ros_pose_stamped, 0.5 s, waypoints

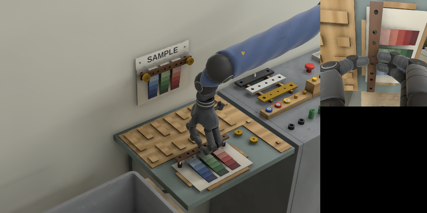R 642 -31 50, 0 0 -100, -99 11 0, 16, tips 0 -22 159, 15 17 161, -15 17 161. Base. Camera -318 1038 1225, 61 -55 -57, -67 -74 0
pose: {position: {x: 0.6420, y: -0.0314, z: 0.0501}, orientation: {x: -0.666, y: 0.746, z: 0.001, w: 0.001}}
gripper: {position: 0.0162}
thumb: {thumb_x: 0.0000, thumb_y: -0.0217, thumb_z: 0.1592}
index: {index_x: 0.0152, index_y: 0.0170, index_z: 0.1606}
middle: {middle_x: -0.0152, middle_y: 0.0168, middle_z: 0.1607}
base: {forward: 0.0000, left: 0.0000, turn_left: 0.000}

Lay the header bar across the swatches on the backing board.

pose: {position: {x: 0.6417, y: -0.0311, z: 0.0354}, orientation: {x: -0.666, y: 0.746, z: 0.001, w: 0.001}}
gripper: {position: 0.0020}
thumb: {thumb_x: 0.0000, thumb_y: -0.0140, thumb_z: 0.1547}
index: {index_x: 0.0152, index_y: 0.0110, index_z: 0.1580}
middle: {middle_x: -0.0152, middle_y: 0.0098, middle_z: 0.1573}
base: {forward: -0.0004, left: 0.0000, turn_left: 0.000}
